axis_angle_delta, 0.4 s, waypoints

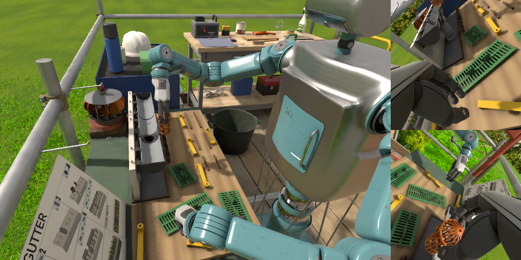R 525 -227 1010, 0 1 -100, 21 98 1, 45, tips 15 16 124, 24 75 125, 6 76 125. L 522 160 856, -1 -2 -100, -33 94 -1, 16, tips 15 -31 124, 24 -63 125, 6 -62 125. Base. Camera 615 507 1456, -23 -79 -57, -97 25 4

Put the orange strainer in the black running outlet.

right position: 5.9 -4.7 -2.3; rotation: -0.13 -0.02 -0.99 3.2; gripper: 3.0; thumb: 0.0 1.2 -0.2; index: 0.0 -0.7 -0.1; middle: 0.0 -0.6 -0.2
left gripper: 1.6; thumb: 0.0 0.0 0.0; index: 0.0 0.0 0.0; middle: 0.0 0.0 0.0
base: 0.0 0.0 0.0
